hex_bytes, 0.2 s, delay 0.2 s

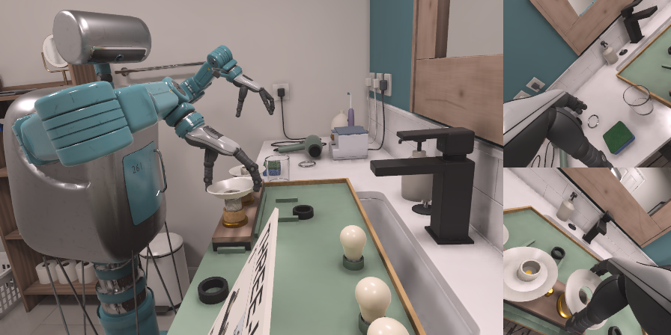R -75 233 682, 0 100 0, 95 0 -31, 96, tips 14 3 126, 21 117 118, 4 117 120. L -3 141 1177, 0 100 0, -99 0 11, 96, tips 15 12 123, 21 -106 124, 4 -106 125. Base. Camera 368, -3 28 96, 100 9 0

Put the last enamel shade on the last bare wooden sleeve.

80B7F885081B854800209800800800800800800800800800800800800800800800000800800800800800800800800800800800800
